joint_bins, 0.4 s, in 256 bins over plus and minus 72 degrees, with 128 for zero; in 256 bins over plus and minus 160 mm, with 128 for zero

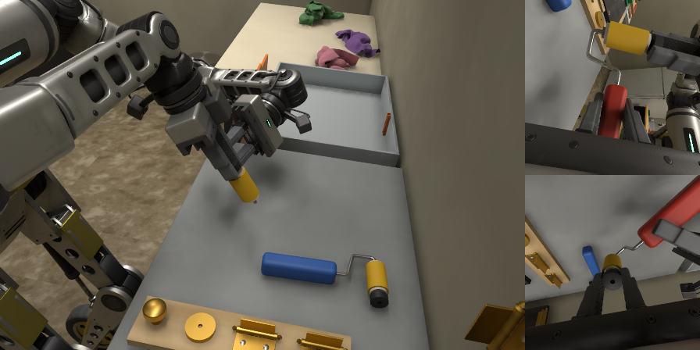R joints 104 25 -90 109 -104 81 -100, 465 -17 1028, 47 13 -87, -14 99 6, 25. L joints 50 30 -39 79 -60 93 -6, 435 64 972, -40 -85 -34, -47 -12 87, 28. Torso joints 381. Base. Camera 587 -510 1395, -11 79 -60, 98 19 7

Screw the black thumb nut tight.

124 128 133 128 125 132 212 45 128 128 128 128 128 128 128 1 128 128 128 128
